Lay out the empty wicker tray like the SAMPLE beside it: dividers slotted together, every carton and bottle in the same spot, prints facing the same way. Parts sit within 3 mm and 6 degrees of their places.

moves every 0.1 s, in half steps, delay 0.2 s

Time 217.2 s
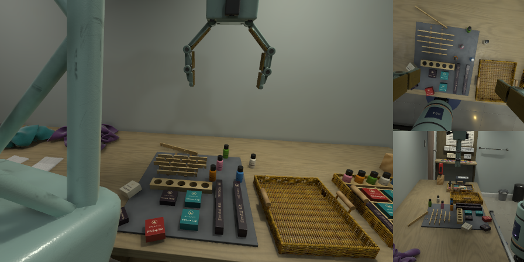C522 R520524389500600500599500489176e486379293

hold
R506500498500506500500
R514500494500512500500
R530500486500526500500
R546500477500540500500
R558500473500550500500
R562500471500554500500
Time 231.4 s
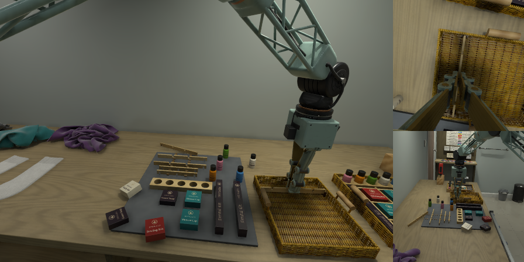C522 R580600378500600500495500400004e486460333

R500504500500500500510
R500502500500500500507
hold
hold
hold
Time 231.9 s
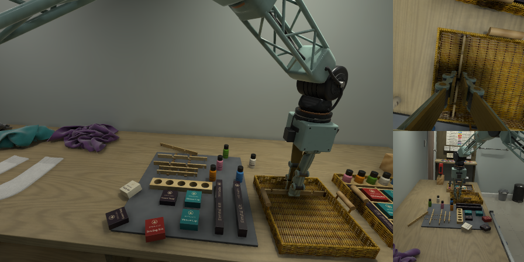C522 R580602378500600500495500400016e486461334

hold
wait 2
R500484500
R498462502500500500503
R484432506500500500503
R464418515500502500503
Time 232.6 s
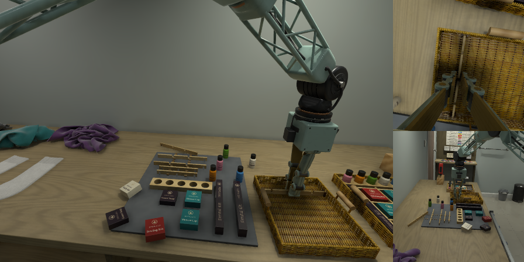C522 R580600378500600500495500400013e485458333

R436424525
R417446535
R405474541498502502500
R399490544498502504500
R395500544498502504500
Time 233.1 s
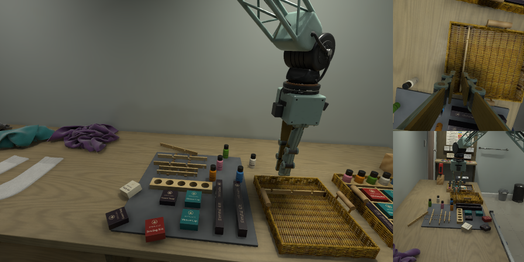C522 R565582384502600501494501400016e471440335

R395500544
R395500544500502504500
R397500542
R397500542500502504500
R395500544500502504500
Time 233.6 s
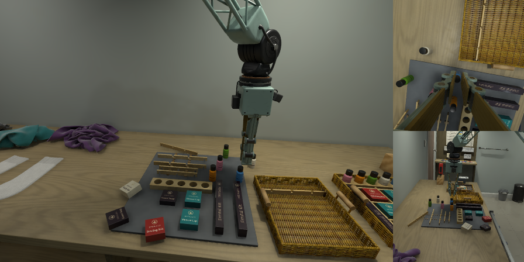C522 R535582397502600500492500400016e455428341

R397502544500502504500
R397508544500502504500
R399518544500502504500
R401530541500502504500
R405538539
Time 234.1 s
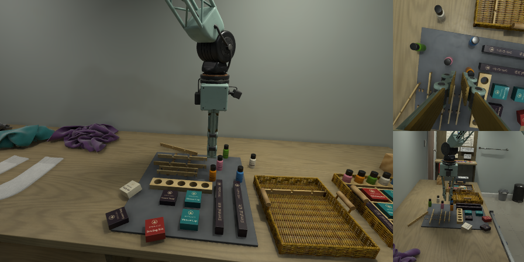C522 R509583407502600500490500400016e440421349

R411540537500502504500
R430532529
R454522519
R478510508
hold
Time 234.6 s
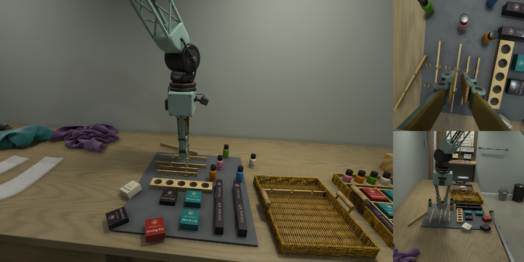C522 R486592417501600499489499401016e432421357

hold
hold
R502514500
R502530500
R500538502
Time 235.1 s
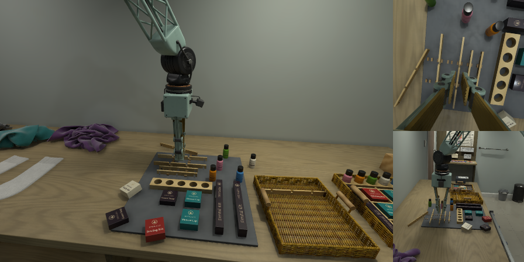C522 R485593417500600500489500401016e433422358

R500534502
R500522500
R500514498
hold
hold
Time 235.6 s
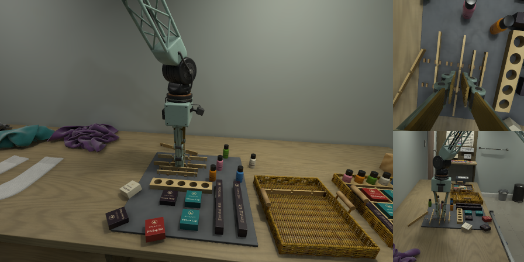C522 R486601417499600500489499401016e435426361

hold
R500500500500500500484
hold
hold
hold
hold
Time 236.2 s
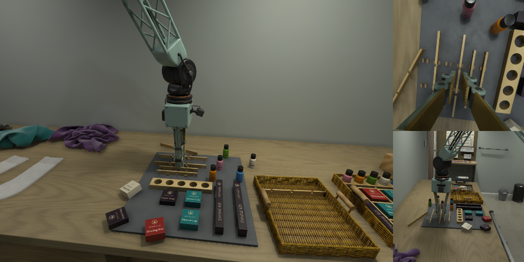C522 R486601417500600500489500401004e435426361

hold
hold
hold
R500484500
R502464500
R506434496500498500500
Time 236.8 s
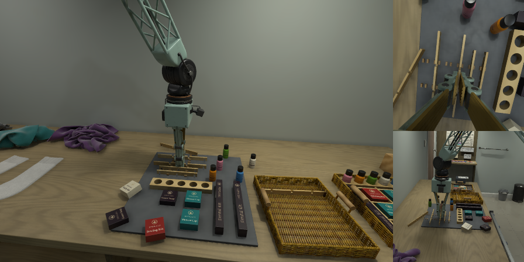C522 R486600417500600500489500401003e435425360

R518418490500492500500
R540420475500482500500
R563444465500474502500
R579474455498468502500
R587492451498464502500
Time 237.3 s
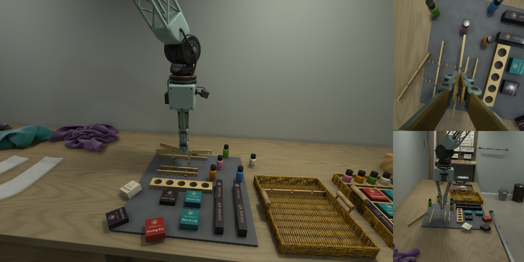C522 R496581411500600501504501400003e433417350

R591502449498462500500
R591502449500462498500
R589500449500462496500
R589500449500462496500
R589502449498462496500
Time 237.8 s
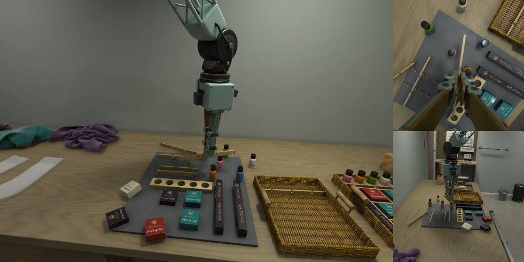C522 R517581399498600501535501406003e447421342

R587502449498464496500
R587500449500464496500
R589502449500462496500
R589502449500462498500
R589500449500464496500
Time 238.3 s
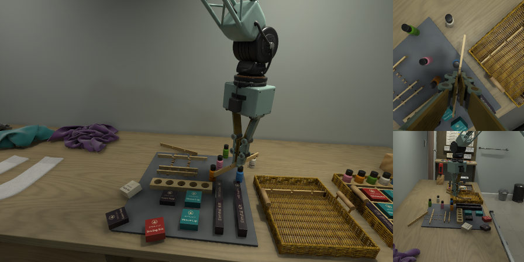C522 R541581385498600500566501425003e460428335

R589502449500464496500
R587500449500462496500
R587502449498462496500
R587500449498464496500
R587502451500464496500
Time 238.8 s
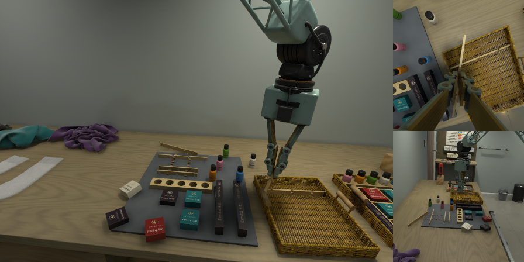C522 R564581372498600500588501452003e473438327

R589504451500464498500
R589514451500464498500
R585528451500464496500
R571550459500470496500
R554564471500478496500
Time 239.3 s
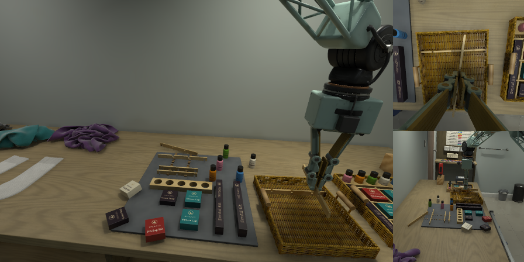C522 R588583358498600500599502485003e487453321

R530560486500488494500
R510538496500496494500
R500514502
hold
hold
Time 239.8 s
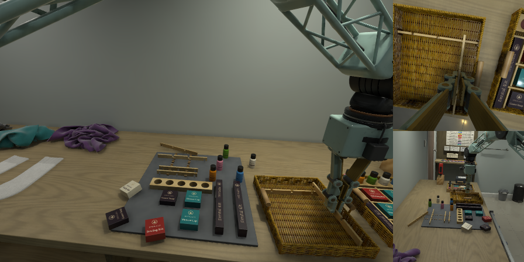C522 R595595354500600500600500496003e493463319

R500500500
hold
R500504500
R498506500
R498510500
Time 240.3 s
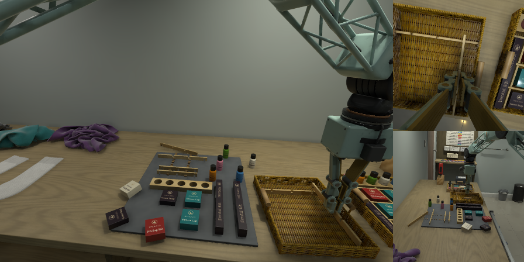C522 R595595354500600500600500495003e493463319

R500510500
R500512500
R500512500
R500510500
R500510500
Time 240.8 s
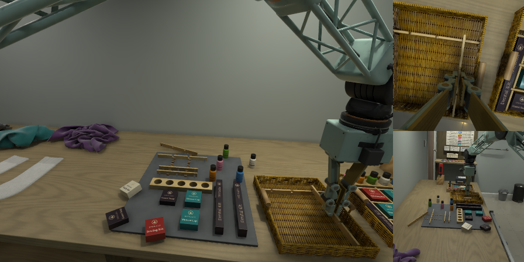C522 R595598354500600500600500495003e494464320

R500510500
R500512500
R500510500
R500506500500500500510
R500502500500500500507
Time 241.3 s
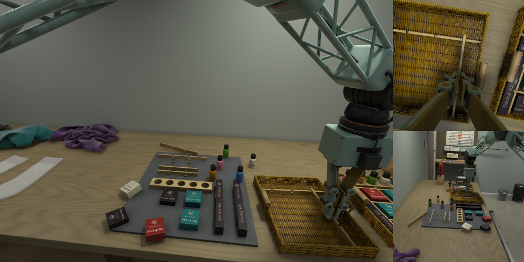C522 R595601354500600500600500495003e494465320

hold
hold
hold
hold
R500484500
R498464500
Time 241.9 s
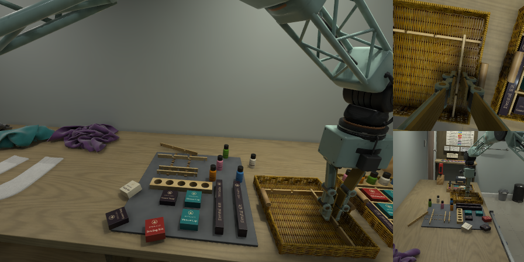C522 R595601354500600500600500495013e495465320

R494434504500498500500
R486418514500496500503
R464424533500490502500
R443444549498486504500
R431472563498482504500
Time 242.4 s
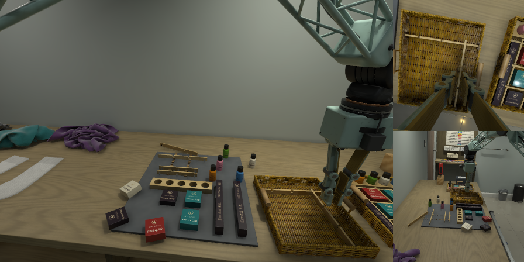C522 R591585357500600500600500499016e489455320

R421490569498478504500
R419500571498478504500
R419500571498478504500
R421498571498478504500
R419500571500478504500
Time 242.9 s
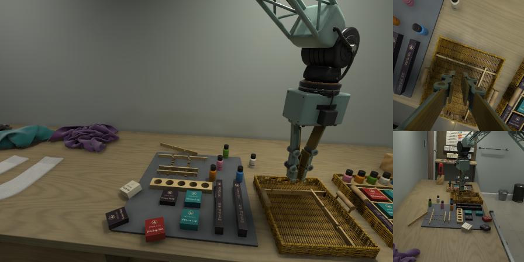C522 R571582375499600498598501518016e477444330

R419500571500480504500
R419498569500480504500
R419500571498478504500
R419500571498478504500
R419500571500478504500
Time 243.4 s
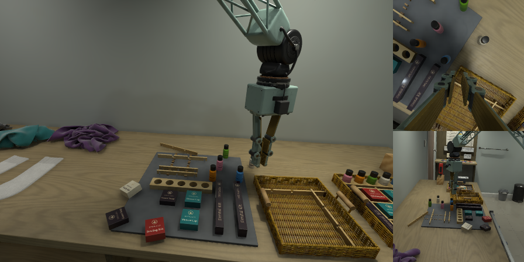C522 R549582394499600497593503537016e465437342

R421500571500478504500
R419500571500480504500
R419502571498480504500
R419506569498480504500
R421512571500478504500
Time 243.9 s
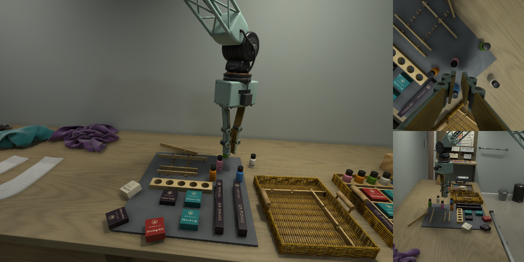C522 R525582415498600494582505556016e453434353

R421518569500478504500
R423520569500480502500
R423526569500480502500
R423528569500480502500
R421528569500480502500
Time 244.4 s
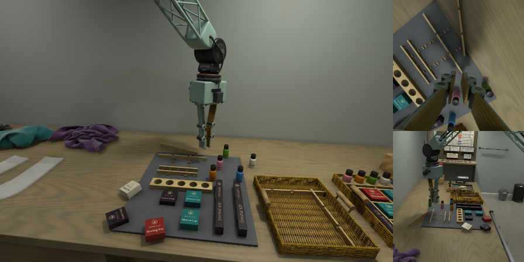C522 R506587431499600492571506570016e442435366

R421524567500478502500
R423520567500478502500
R429516563500482502500
R445510549500486502500
R464506531500490502500
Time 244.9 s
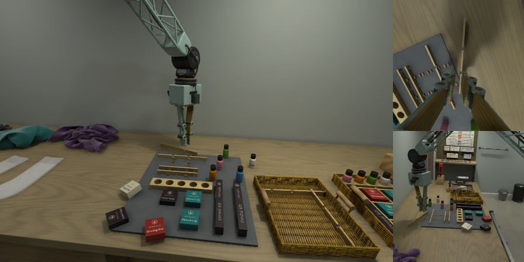C522 R486593449500600490556508582016e431440379

R484504514
hold
hold
hold
R498514500500500502500
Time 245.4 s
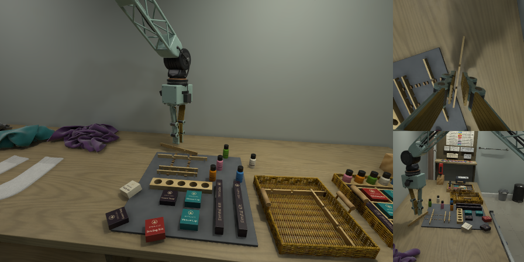C522 R481593453500599490553509585016e428441382

R498530500498500504500
R498540498
R500534496
R498520498
R500512500
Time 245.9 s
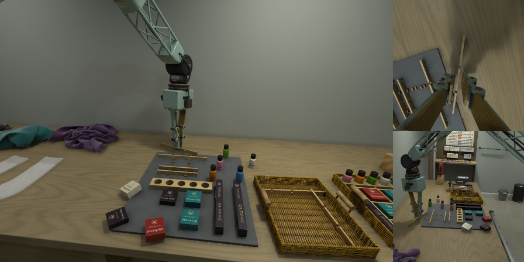C522 R481600453498599489553511584016e431445384

R500504500
hold
R500500500500500500484
hold
hold
hold
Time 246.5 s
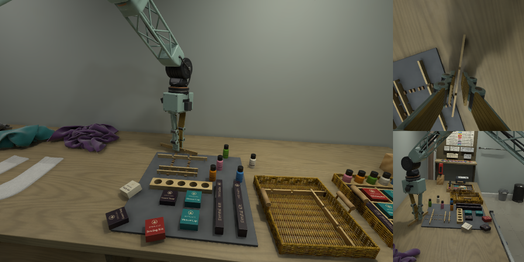C522 R481602453498599489553511584013e431446384

hold
hold
hold
hold
R500484498
R502464496500502500500
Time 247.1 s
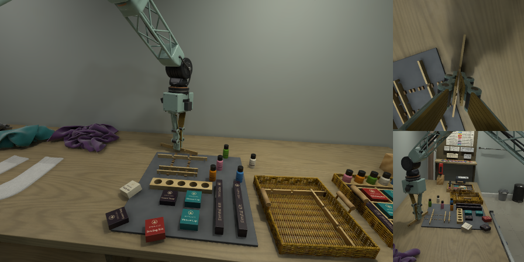C522 R481602453498599489553511584003e431446384

R510434488500504500500
R524418476500508500500
R543420457502514500500
R559438441502518502500
R571466429500522502500
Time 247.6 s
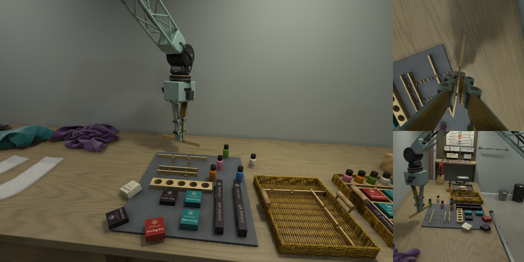C522 R487584446498600491559508580003e430436376

R577484425500524500500
R579498423500524498500
R577500421500524498500
R577498421500524498500
R577500423500524498500
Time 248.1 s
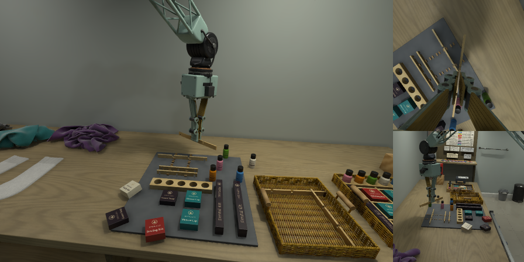C522 R507581426495600494575508565003e441431362

R579500423500524496500
R579500423500524496500
R577500421500522496500
R577500421500524496500
R577500421500524496500
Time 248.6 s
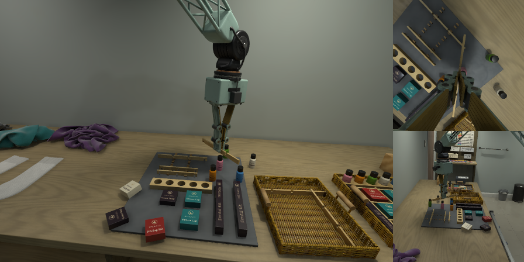C522 R526581407495600496587506549003e453431349

R579500423500524496500
R579500423500524496500
R577500423500524496500
R577500421500524496500
R577500423500524496500
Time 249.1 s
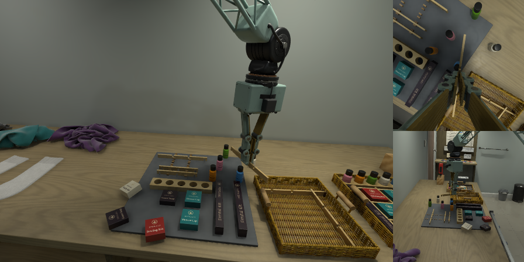C522 R547580386496600498596504528003e464434336

R579500423500524496500
R579504423500524494500
R577514423500522494500
R573528427500522494500
R561548439500518496500
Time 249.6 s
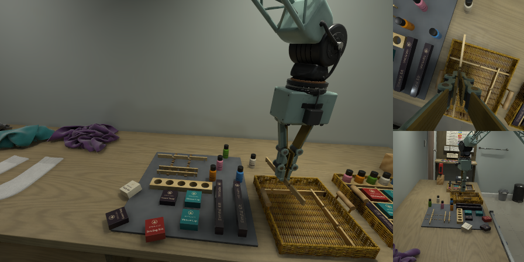C522 R568581366497600500600503506003e476440324

R545564453498514496500
R526558474
R510540492
R500518500500500496500
hold
